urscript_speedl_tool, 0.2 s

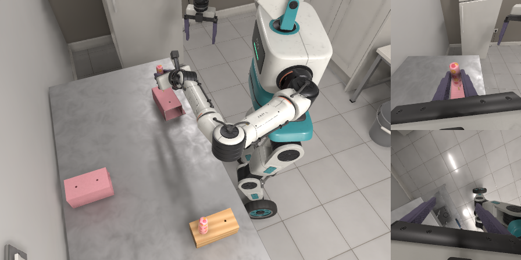R 27 909 1225, 1 100 0, 97 -1 -23, 120. L -140 838 898, -44 56 71, 85 -1 53, 29. Base. Camera 1027, 0 81 59, 100 0 0

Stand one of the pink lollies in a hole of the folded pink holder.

speedl(in_tool([0.000, 0.000, 0.000, 0.00, 0.00, 0.00]), a=5) # right
rq_move(16) # right
speedl(in_tool([0.024, 0.025, 0.043, 0.00, 0.19, 0.05]), a=5) # left
rq_move(209) # left
set_base([0.000, 0.000, 0.00])
